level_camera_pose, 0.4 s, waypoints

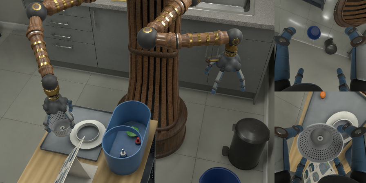R -463 1442 1212, -1 100 -1, 83 0 -55, 150, tips 0 -85 179, 84 -1 179, 0 84 179, -85 -1 179. L 435 1289 1340, -1 100 -2, -77 0 64, 195, tips 0 110 179, 110 0 179, 0 -110 179, -110 0 179. Base. Camera 1638, -2 71 70, 100 3 0
R384860553499600499583500445150t500500500i500500500m500500500r500500500 L609822585499600498423500564195t500500500i500500500m500500500r500500500 B500500500

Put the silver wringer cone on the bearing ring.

R414839549500600500584500445135t500511500i479501500m500480500r521501500
